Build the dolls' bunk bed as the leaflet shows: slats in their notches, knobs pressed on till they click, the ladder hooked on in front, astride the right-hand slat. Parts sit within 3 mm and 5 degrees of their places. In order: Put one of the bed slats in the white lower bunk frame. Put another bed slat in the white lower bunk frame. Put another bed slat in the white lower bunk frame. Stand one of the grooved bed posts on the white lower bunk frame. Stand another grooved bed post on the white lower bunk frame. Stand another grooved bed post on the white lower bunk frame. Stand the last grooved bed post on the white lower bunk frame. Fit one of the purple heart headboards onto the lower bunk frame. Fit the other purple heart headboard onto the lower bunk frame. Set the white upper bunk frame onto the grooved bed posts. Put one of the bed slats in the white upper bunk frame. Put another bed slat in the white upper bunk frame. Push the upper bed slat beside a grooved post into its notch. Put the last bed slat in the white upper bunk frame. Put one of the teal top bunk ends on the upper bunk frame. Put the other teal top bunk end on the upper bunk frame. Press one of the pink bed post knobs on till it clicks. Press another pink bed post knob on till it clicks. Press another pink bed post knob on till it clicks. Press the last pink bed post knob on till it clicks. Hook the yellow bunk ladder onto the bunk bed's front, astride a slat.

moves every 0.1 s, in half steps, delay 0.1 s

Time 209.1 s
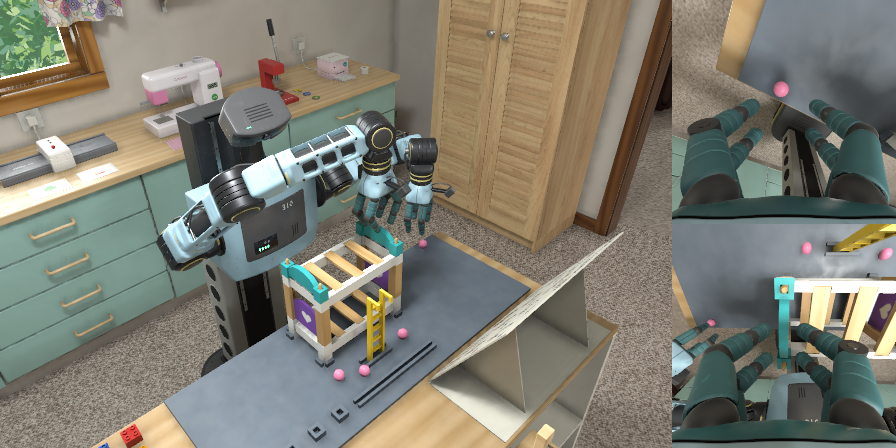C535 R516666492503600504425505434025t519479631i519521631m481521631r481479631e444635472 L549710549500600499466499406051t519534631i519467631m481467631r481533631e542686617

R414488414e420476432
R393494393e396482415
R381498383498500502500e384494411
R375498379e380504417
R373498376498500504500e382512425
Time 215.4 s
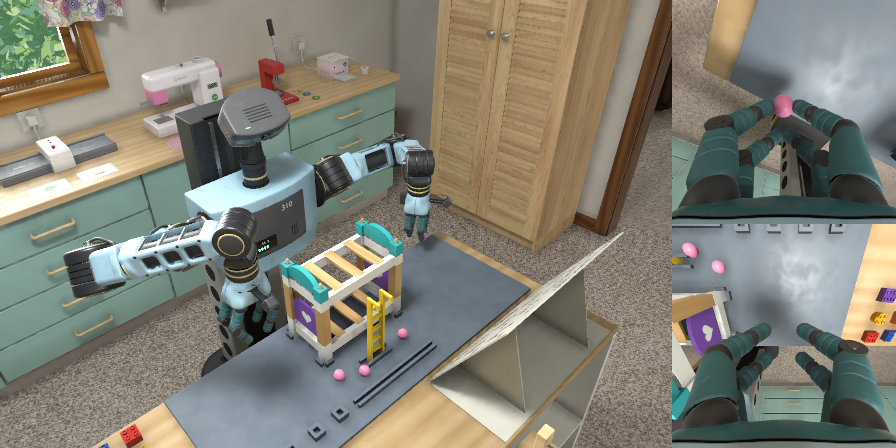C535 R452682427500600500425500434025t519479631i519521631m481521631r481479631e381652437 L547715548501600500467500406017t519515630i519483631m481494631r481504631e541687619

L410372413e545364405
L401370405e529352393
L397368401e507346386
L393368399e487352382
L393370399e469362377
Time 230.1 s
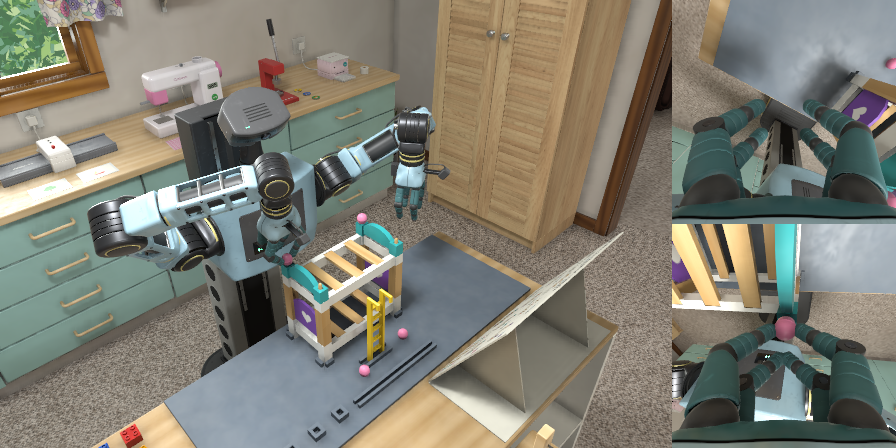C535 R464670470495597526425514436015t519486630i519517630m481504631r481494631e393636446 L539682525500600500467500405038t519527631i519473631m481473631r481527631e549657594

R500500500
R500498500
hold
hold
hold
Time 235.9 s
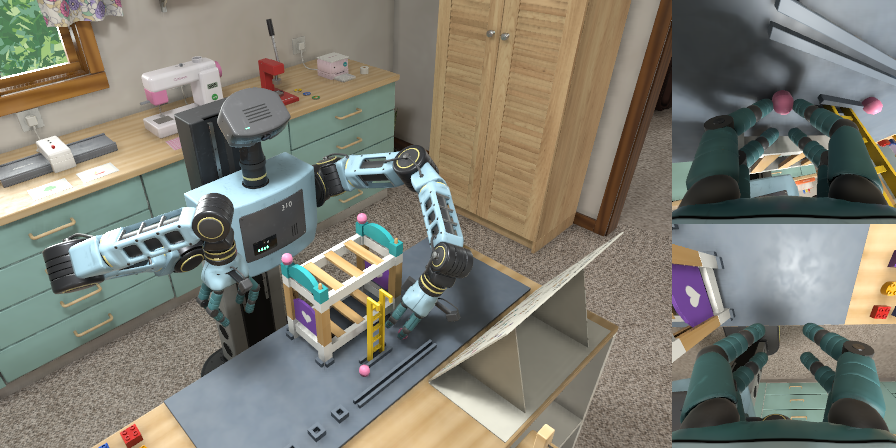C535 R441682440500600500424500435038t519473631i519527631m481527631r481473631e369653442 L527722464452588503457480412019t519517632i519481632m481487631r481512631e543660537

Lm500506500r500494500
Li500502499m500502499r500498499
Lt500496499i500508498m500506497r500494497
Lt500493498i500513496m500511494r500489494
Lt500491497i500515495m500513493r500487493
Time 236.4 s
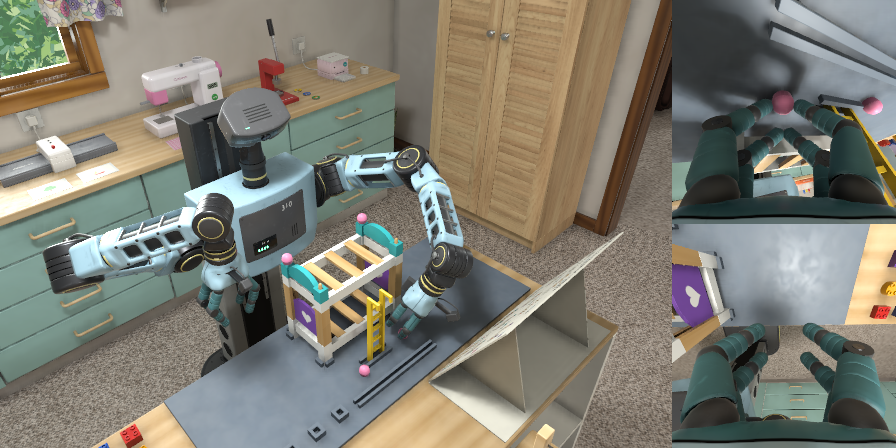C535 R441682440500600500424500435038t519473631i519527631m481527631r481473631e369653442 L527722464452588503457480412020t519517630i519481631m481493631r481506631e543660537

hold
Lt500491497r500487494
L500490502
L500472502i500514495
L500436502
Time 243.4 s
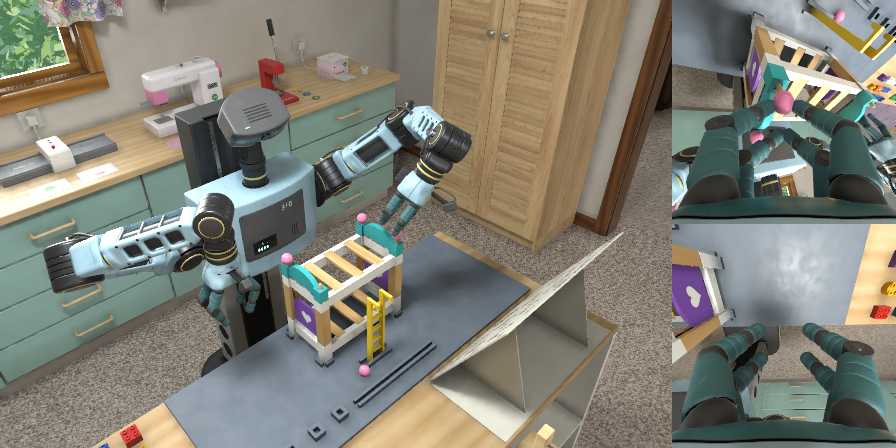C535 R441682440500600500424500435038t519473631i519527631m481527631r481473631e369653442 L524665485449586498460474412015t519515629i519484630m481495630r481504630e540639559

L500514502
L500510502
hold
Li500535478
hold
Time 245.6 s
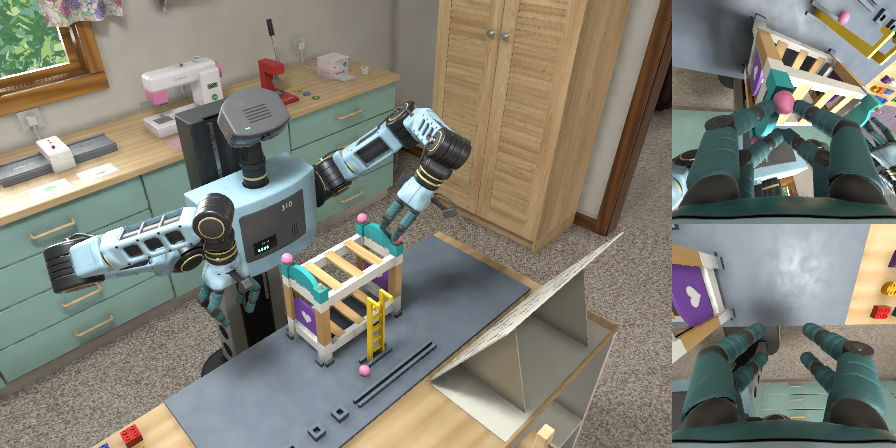C535 R441682440500600500424500435038t519473631i519527631m481527631r481473631e369653442 L524668485449586498460475412015t518516630i519484630m481495630r481504630e540640559

L498480504
L498480504
L498486502
hold
hold
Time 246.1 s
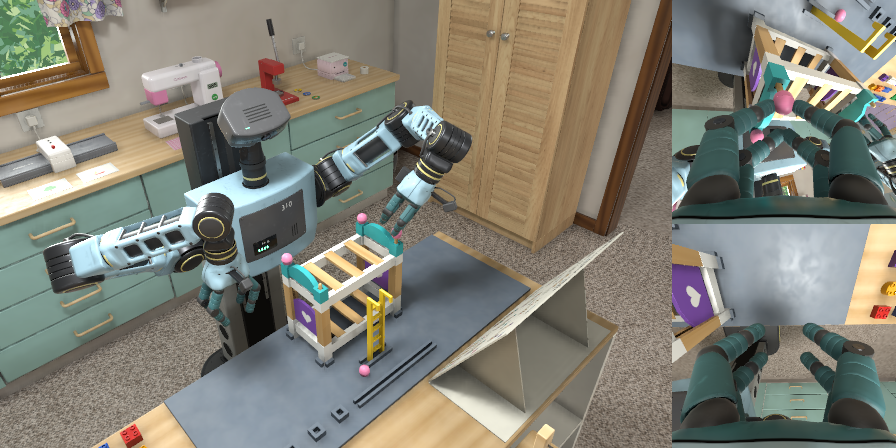C535 R441682440500600500424500435038t519473631i519527631m481527631r481473631e369653442 L524665485449586498460474412015t518515630i519484630m481495630r481504630e540639559

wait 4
L500502502498500500500t500479490i500535478
L500504504496498502500
L502508504
L502510504
L500512502
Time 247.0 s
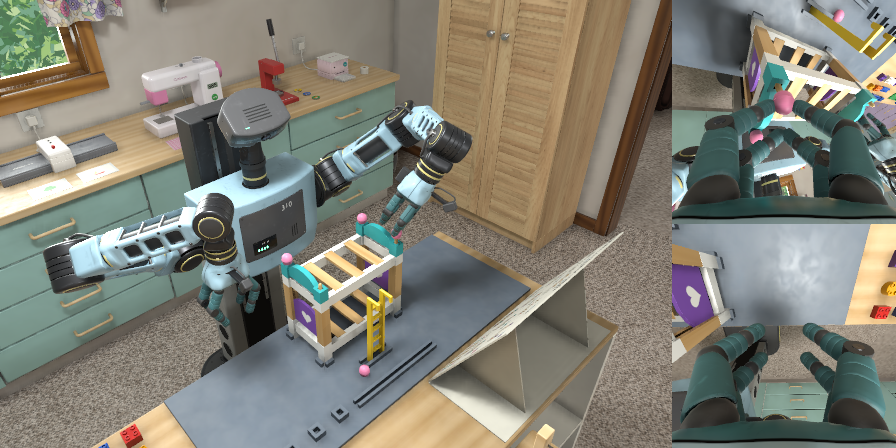C535 R441682440500600500424500435038t519473631i519527631m481527631r481473631e369653442 L524665485449586497460473412015t518515630i519484630m481495630r481504630e540639560

L500514502
L500512502
hold
hold
hold
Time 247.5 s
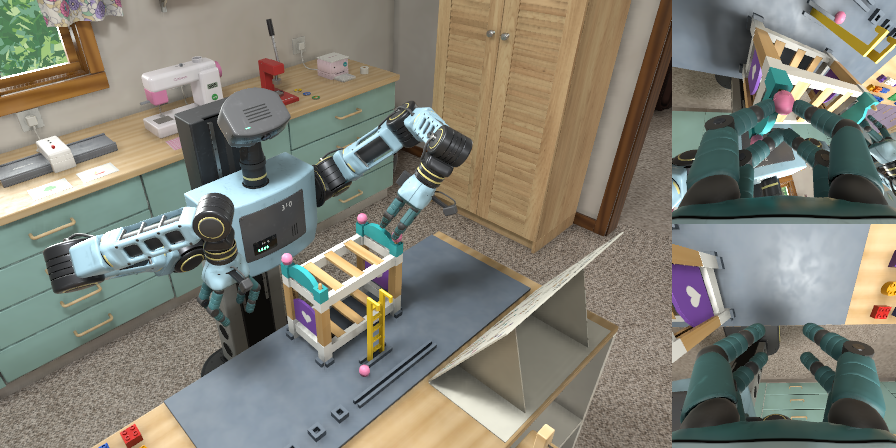C535 R441682440500600500424500435038t519473631i519527631m481527631r481473631e369653442 L524668485448586496461473412015t518515630i519484630m481495630r481504630e541640560

hold
L498508502
L498516502
L498524502
L500530502
L500530502500500500500
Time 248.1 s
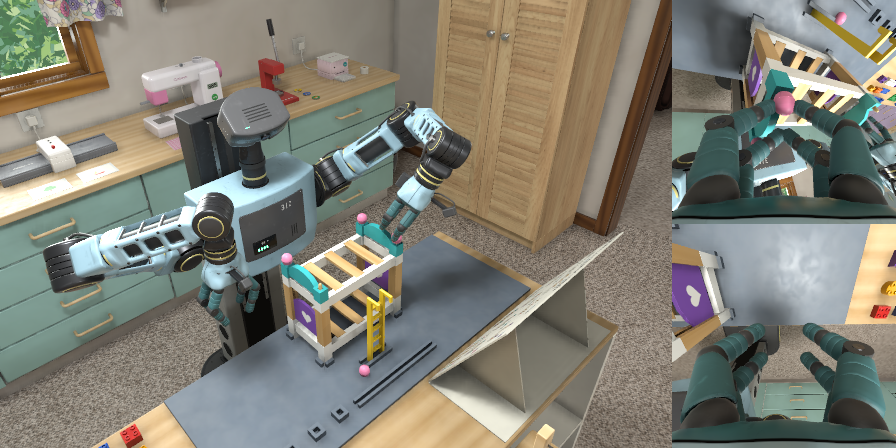C535 R441682440500600500424500435038t519473631i519527631m481527631r481473631e369653442 L524669485449586496461472412015t518517630i519485629m481495630r481504630e541640561

L500524500t500475489i500532482
L500510498e498498498
L500498498e494494494
L500496498
hold
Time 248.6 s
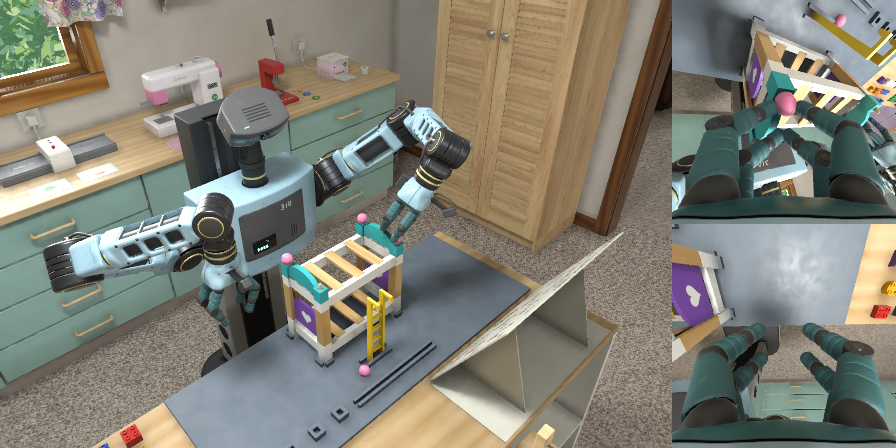C535 R441682440500600500424500435038t519473631i519527631m481527631r481473631e369653442 L524669485449586495461472412015t518518630i519486629m481495630r481504630e542640561

L498500502
hold
Lt501476489i500533480
hold
L500498502
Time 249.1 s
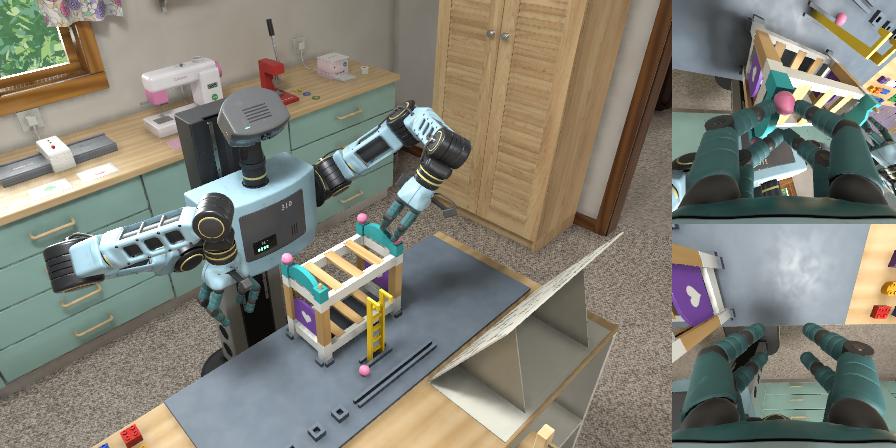C535 R441682440500600500424500435038t519473631i519527631m481527631r481473631e369653442 L524669485449586496461472412015t519517630i519485629m481495630r481504630e541640561

L500492502
L500486502
L498482502
L498480502
L498480502
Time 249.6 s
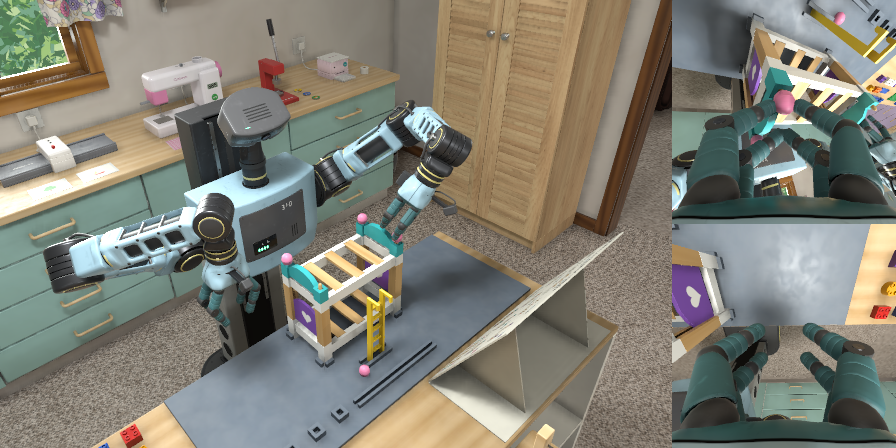C535 R441682440500600500424500435038t519473631i519527631m481527631r481473631e369653442 L524667485449586496461472412015t519516630i519485630m481495630r481504630e541640561

L498484502t499477489i501534479
hold
L500494502
hold
hold
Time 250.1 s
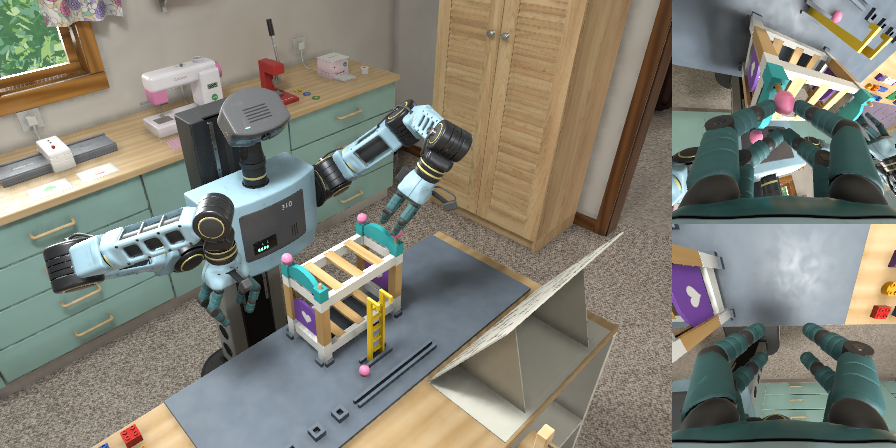C535 R441682440500600500424500435038t519473631i519527631m481527631r481473631e369653442 L524665485449586496461472412015t518516630i519485630m481495630r481504630e540639560

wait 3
L500502504
L500506504500500502500
L500510504
L500512502
L500512502
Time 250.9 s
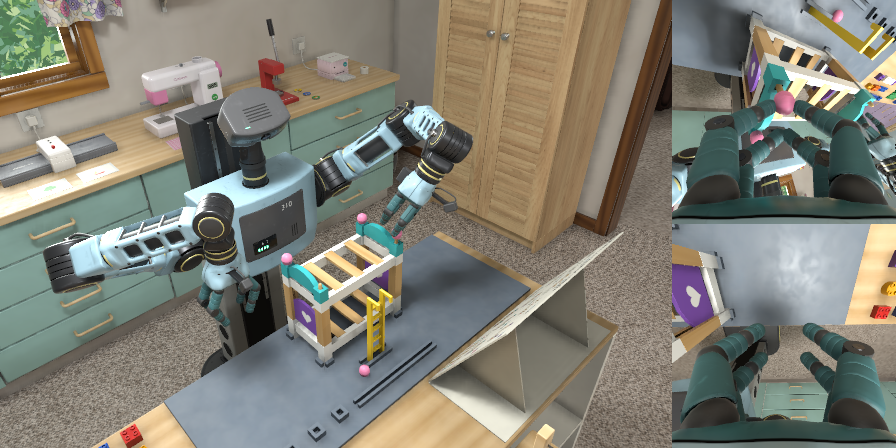C535 R441682440500600500424500435038t519473631i519527631m481527631r481473631e369653442 L524666485448585496461472412015t518516630i519485630m481495630r481504630e540639560

L500512502i501534479
L500512504i501534479
L500510502t500478490i501534478
L500506502
hold
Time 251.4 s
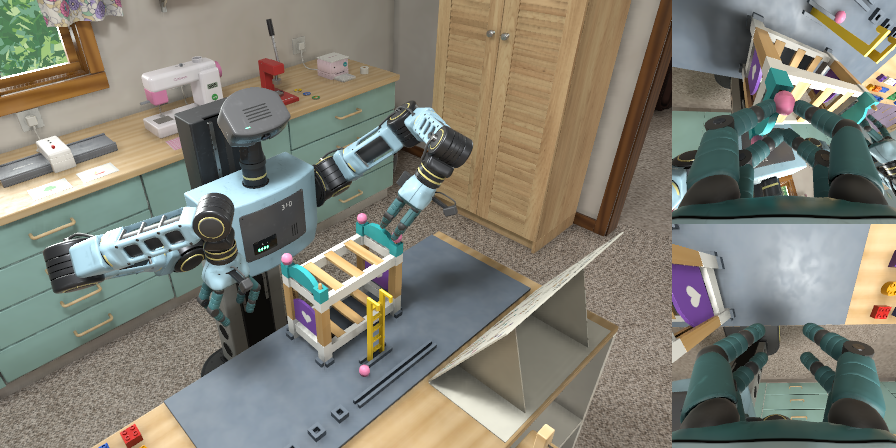C535 R441682440500600500424500435038t519473631i519527631m481527631r481473631e369653442 L524668485448585496461472412015t518516630i519485630m481495630r481504630e541640561

hold
hold
Lt500488495i501519491m500517490r500483490
L500498502t500499500i500499500m500499500r500499500
Lt500502500i500498500m500498500r500502500
L500496502t500504500i500496500m500496500r500504500
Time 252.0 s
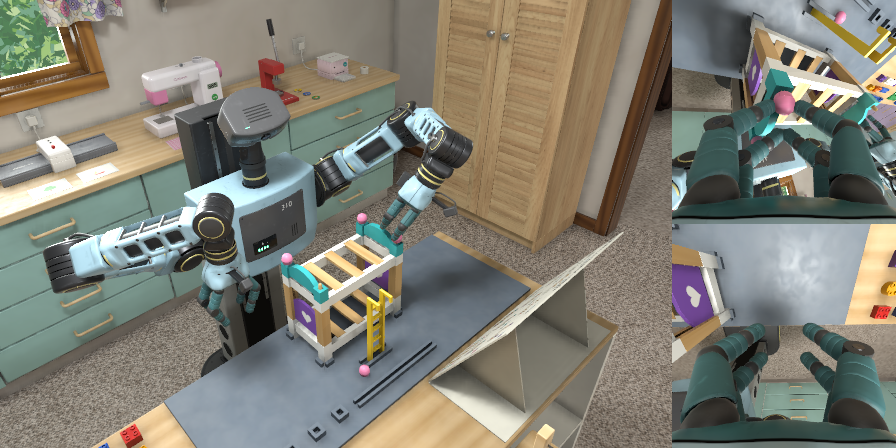C535 R441682440500600500424500435038t519473631i519527631m481527631r481473631e369653442 L524668485448585496461472412018t518517631i519483630m481493630r481506630e541640561

L500488502t500511500i500490500m500485500r500516500
L498476502t501519500i500480501m500476501r500525501
L498454502t501512501i500486501r500522501
L498438504500498500500t500505500i500493501m500487500r500514500
L498438502500488498500m500494500r500507500e476478491
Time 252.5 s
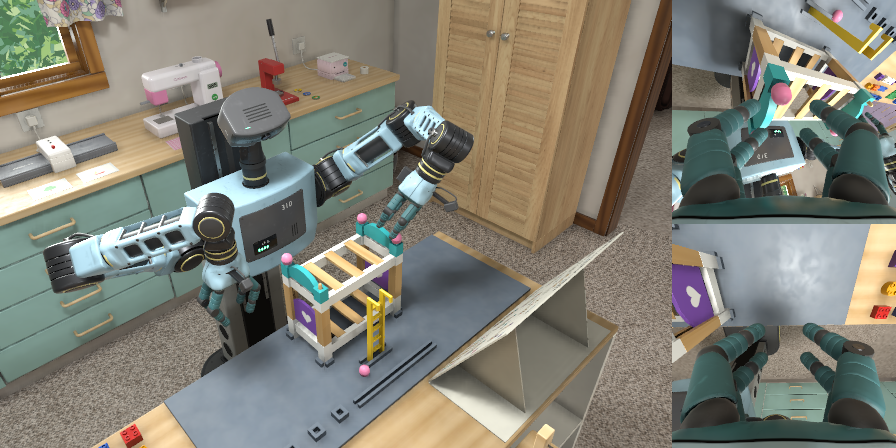C535 R441682440500600500424500435038t519473631i519527631m481527631r481473631e369653442 L524664485448585496461472412051t519534631i519467631m481471631r481529631e541640560

L498450502500474494500t500499500m500497500
L500470498502446486500
L502486496507420480500
L502496494511398476500e482472558
L502500492515386476500e485478548
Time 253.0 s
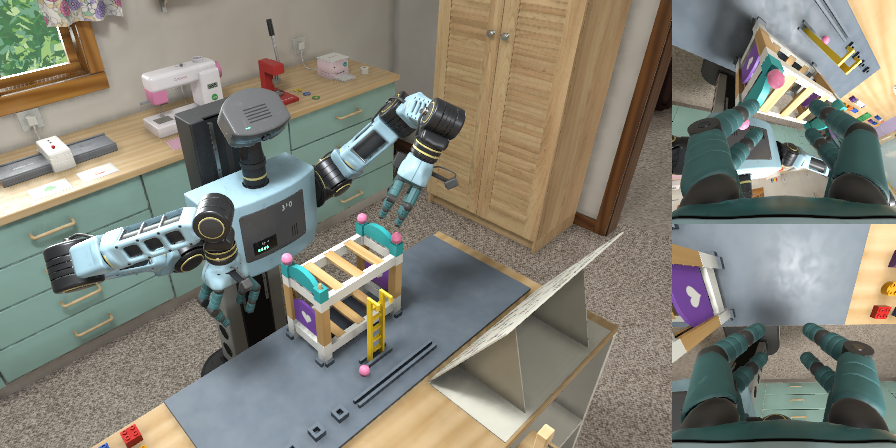C535 R441682440500600500424500435038t519473631i519527631m481527631r481473631e369653442 L524656484458589484488476404051t518533631i519467631m481467631r481533631e536634563

L500502490519380479500e483482528
L500502490521378481500e478482505
L500502488524376485500e475482481
L502502486526376489500e465478463
L502504486528376493500e453472449
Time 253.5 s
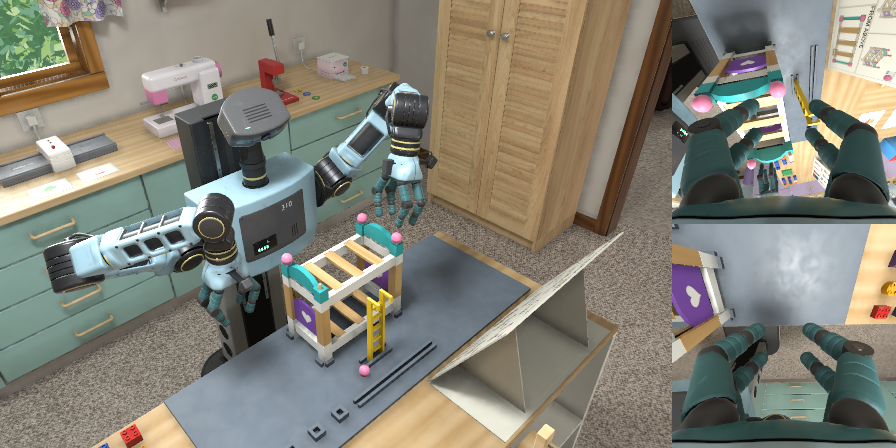C535 R441682440500600500424500435038t519473631i519527631m481527631r481473631e369653442 L525657482490596475561486422051t519533631i519467631m481467631r481533631e533630568

L504504484530378499500e454478437
L504504486530380503500e458488431
L504504486528384507500
L504506488522400509500
L504504492516422508500
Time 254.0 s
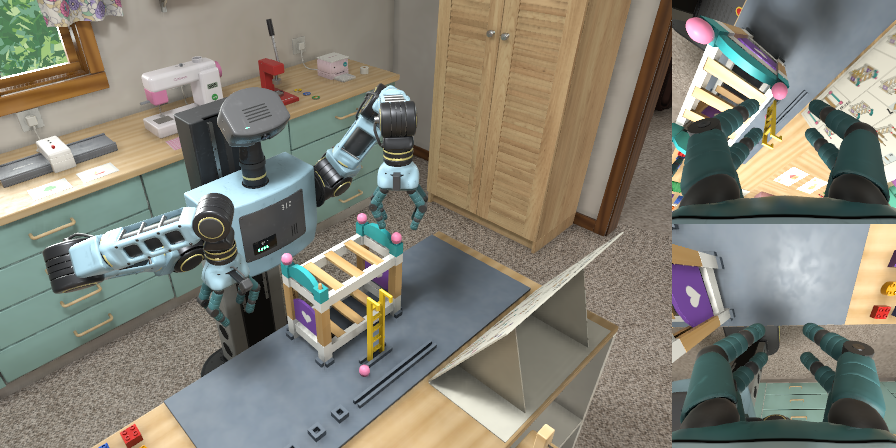C535 R441682440500600500424500435038t519473631i519527631m481527631r481473631e369653442 L527658479503600494599497490051t519533631i519467631m481467631r481533631e524627556

L502504498510450506500
hold
hold
L500500502
hold
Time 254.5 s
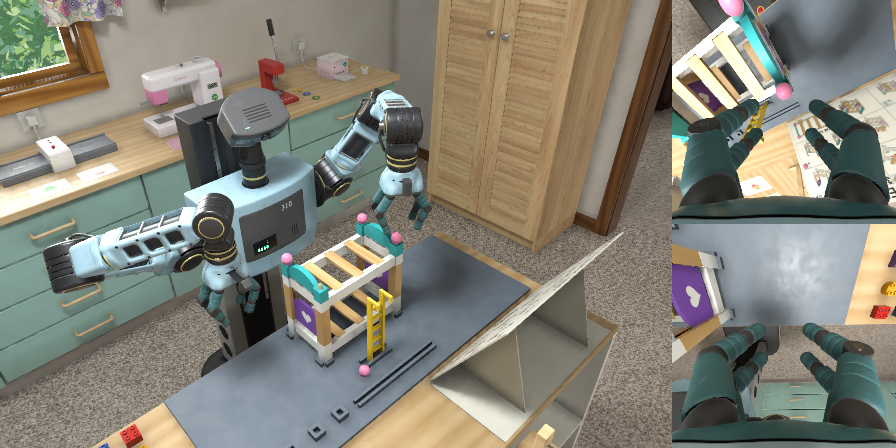C535 R441682440500600500424500435038t519473631i519527631m481527631r481473631e369653442 L527659478500600500598500519051t519533631i519467631m481467631r481533631e522627551

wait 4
L500514504t500495500i500505500m500505500r500495500
L500530504502500500500
L500546504t500495500i500505500m500505500r500495500
L500552504t500495500i500505500m500505500r500494500
L500548504t500495500i500505500m500505500r500494500
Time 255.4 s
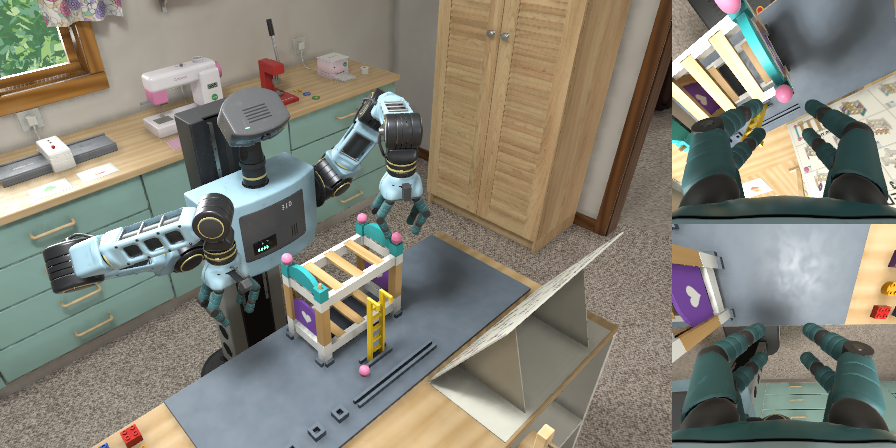C535 R441682440500600500424500435038t519473631i519527631m481527631r481473631e369653442 L527663478500600501598500518042t519529631i519471631m481471631r481529631e523627551

L498540504t500495500i500506500m500506500r500494500
L500526504t500495500i500506500m500506500r500494500
Lt500495500i500506500m500506500r500494500
Lt500495500i500506500m500506500r500494500
L500500502t500495500i500506500m500506500r500494500
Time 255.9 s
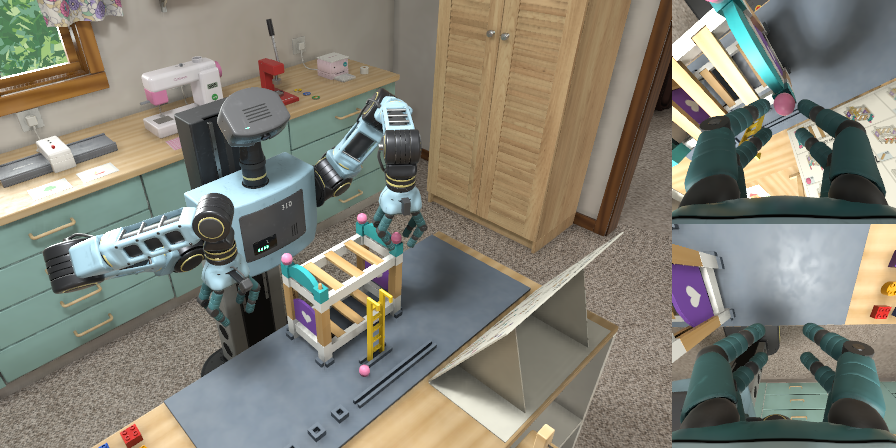C535 R441682440500600500424500435038t519473631i519527631m481527631r481473631e369653442 L527670478500600501598500518026t519521631i519479631m481479631r481520631e525628553

Lt500495500i500506500m500506500r500494500
Lt500499500i500501500m500506500r500494500
Lm500506500r500494500
Lm500506500r500494500
Lm500506500r500494500
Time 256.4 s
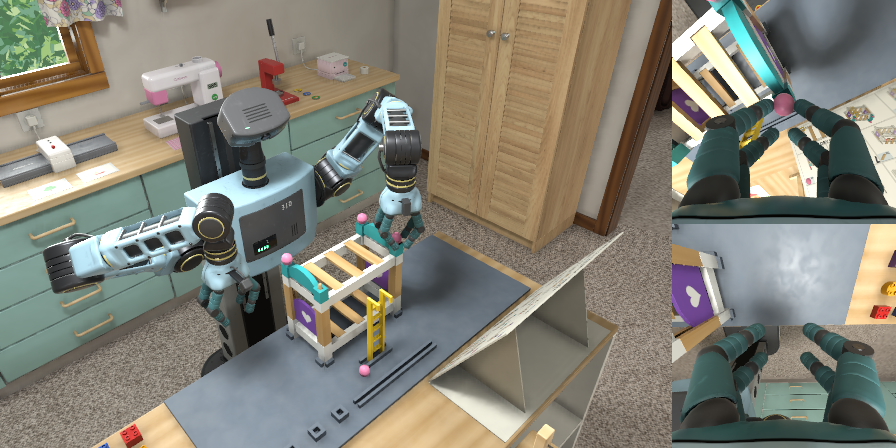C535 R441682440500600500424500435038t519473631i519527631m481527631r481473631e369653442 L527670478500600501598500519020t519518632i519482632m481488631r481512631e525628553

Lm500506500r500494500
Lt500497499i500505499m500503499r500497499
Lt500493498i500511496m500507496r500493496
Lt500490496i500516494m500512493r500488493
Lt500490496i500516494m500513493r500487493
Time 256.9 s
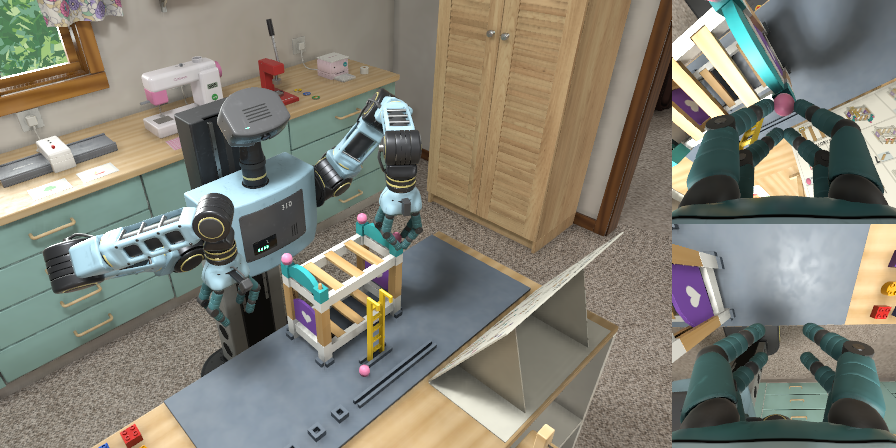C535 R441682440500600500424500435038t519473631i519527631m481527631r481473631e369653442 L527670478500600501598500519018t519517631i519483632m481493631r481506631e525628553

Lt500490496r500487493
Li500517494
Lt500484494i500526488m500521488r500479488
L500500502498500500500t500477488i500536478m500531477r500469477
L500504502496500500500t500476488i500537477m500532477r500468476e510506504
L500508502e514508502
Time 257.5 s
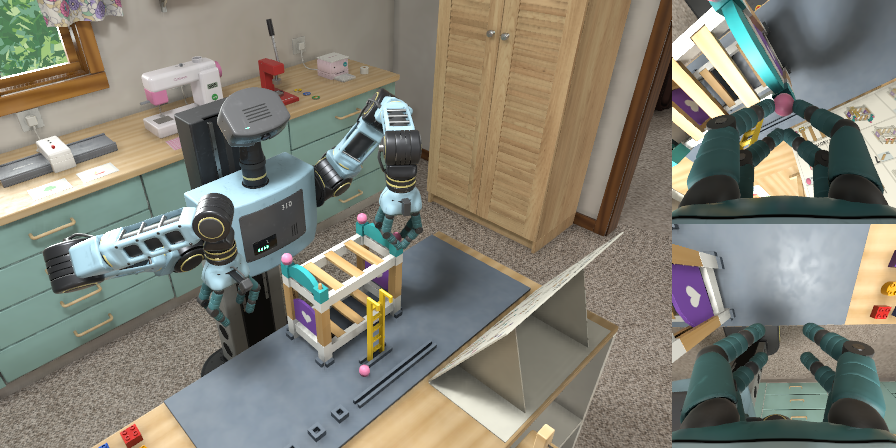C535 R441682440500600500424500435038t519473631i519527631m481527631r481473631e369653442 L527670478500600501598500519015t519515630i519484631m481495630r481505630e525628553

L500514502m500531477e516510502
L500520502e514510500
L500522502
L500522502
L500516502
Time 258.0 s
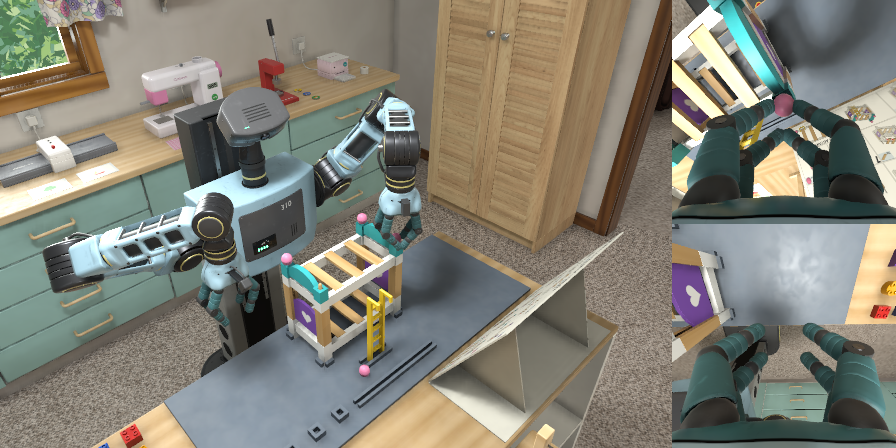C535 R440682440500600500424500435038t519473631i519527631m481527631r481473631e369653442 L527671478500600500598500519015t519515630i519484631m481495630r481505630e527629553

L502506500
L502502500
hold
L500502502
hold
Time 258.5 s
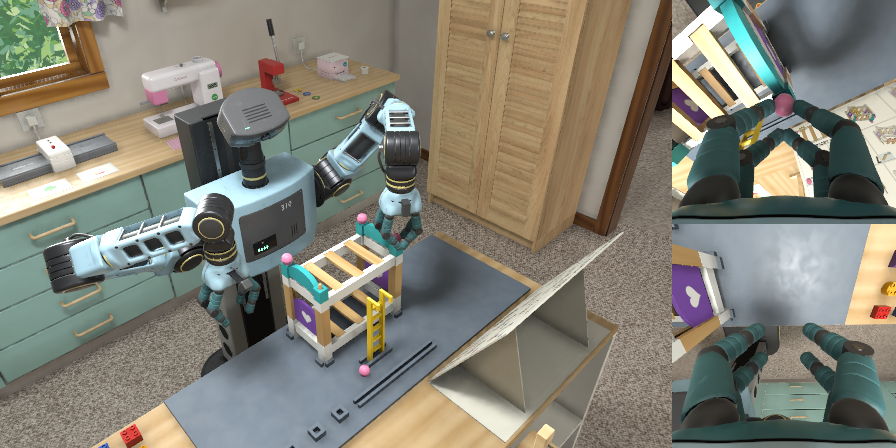C535 R441682440500600500424500435038t519473631i519527631m481527631r481473631e369653442 L527671478500600500598500518015t518515630i519485631m481495630r481505630e527630553

hold
R516492490500490498500t500494500i500506500m500506500r500494500 L500502502t500481492i500529485m500525484r500475484
R535484477502478498500t500493500m500507500 L500500502t500494498i500510497m500509496r500491496
R571470458504454496500 Lt500501500i500499500m500499500r500501500
R606462443506432494500t500498500m500503500 L500498502t500503500i500497500m500497500r500503500
R636460442508414494500e633452484 L500482504t500504500i500495500m500495500r500505500
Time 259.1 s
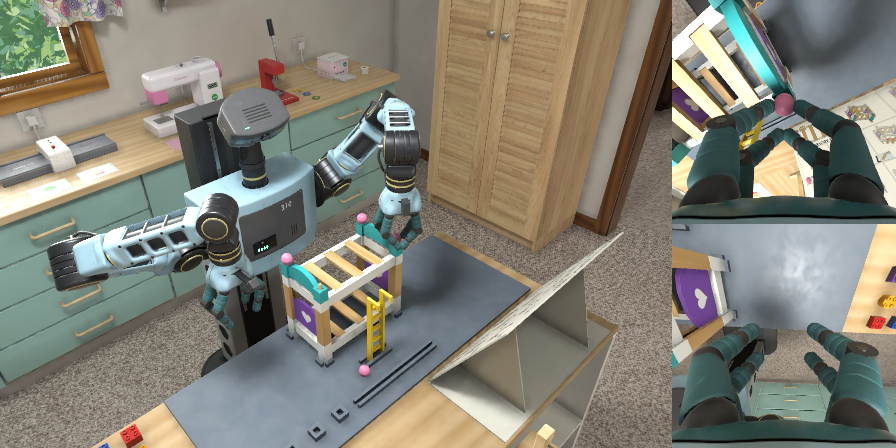C535 R445680437501600501431502428049t519467631i519532631m481533631r481468631e373651441 L527671478500600500598500519017t518517630i519483631m481494630r481506631e527630553

R651468448510404494500e656460488 L502464504t500513500i500487499m500482500r500519500
R661480468512400494500e672474495 L502450506i500490500m500482501
R666490489512398494500e684492507 L508450514500506500500t500504500i500495500r500514500
R668496511512398496500e695506523 L521464537500518500500m500493500r500507500
R665500529512402496500e701518546 L540480563500536500500
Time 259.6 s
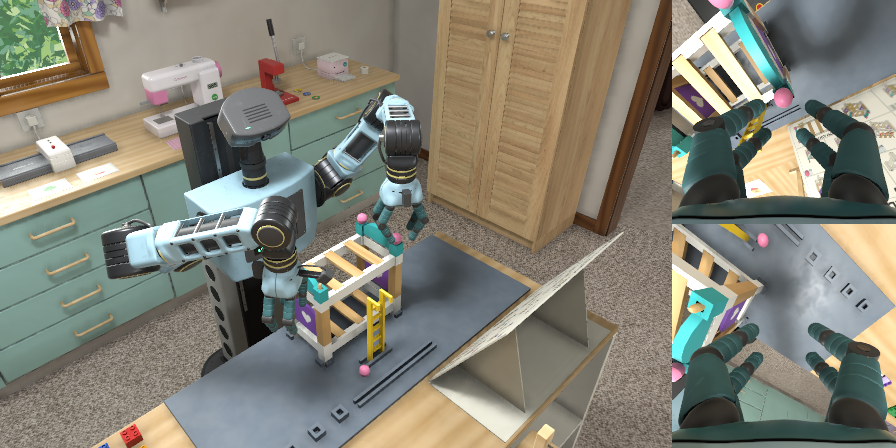C535 R473674427500599510486510402050t519467631i519533631m481533631r481467631e403643439 L527664478500600500598500518041t518529631i519472631m481476631r481524631e526629553

R645504542510414498500e682524559 L563498594500554500500
R617510545508432498500e650528564 L579514618500566500500
R573532536504456500500 L586538630500574500500
R537558523 L584564630502574500500
R514602510500490498500 L571584610502566498500
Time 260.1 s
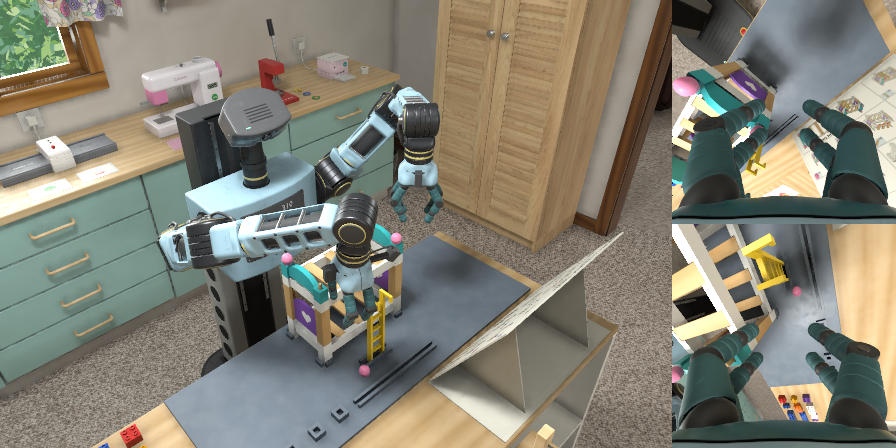C535 R500675433493598516539518410050t519467631i519533631m481534631r481467631e436647449 L539664495500600499599500484038t518527631i519473631m481473631r481527631e535632569

R502638502 L554592586502552498500
R498658500 L533580553502532498500
R496660500e473550455 L515560528502518500500
R496632502 L504534512
R494598502 L498516504502502500500
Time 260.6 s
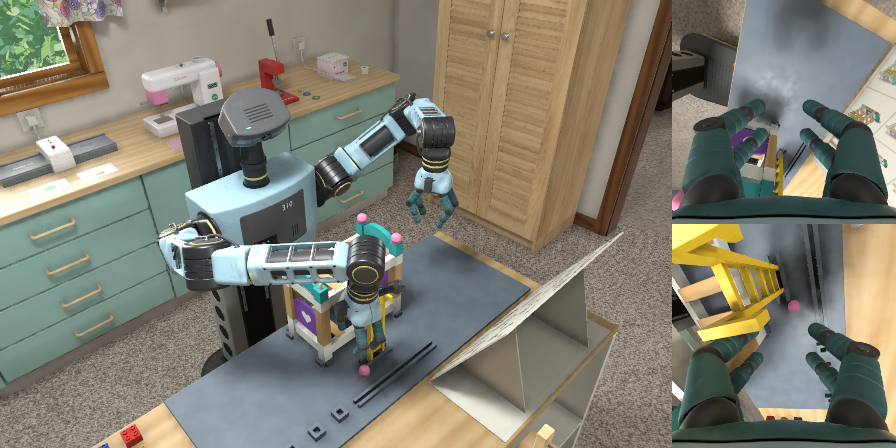C535 R503700434492598515543517411050t519467631i519533631m481534631r481467631e432655441 L550680512500600499588499452038t518527631i519473631m481473631r481527631e544645586

R496556502
R496526502
R498510500500500500500
hold
R498500500
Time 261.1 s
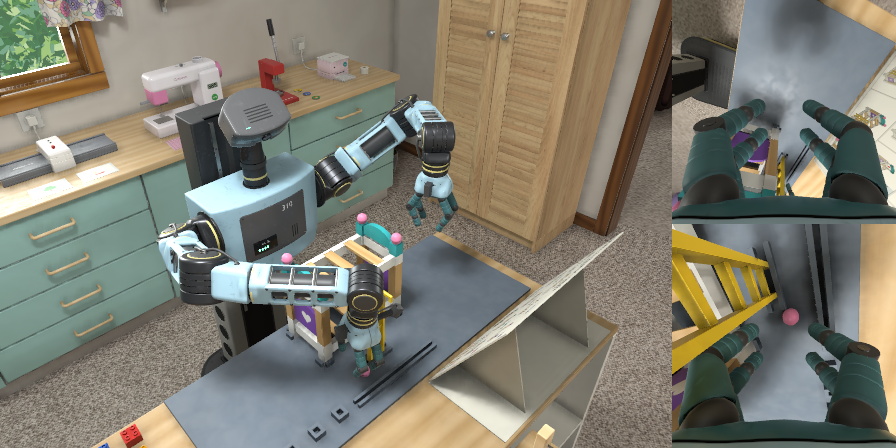C535 R502713434493598516543517411050t519467631i519533631m481534631r481467631e431659438 L550682512500600500587500452038t518527631i519473631m481473631r481527631e545645586

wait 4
R496498500
hold
hold
hold
R496514498t500505500i500495500m500495500r500505500
R496530498
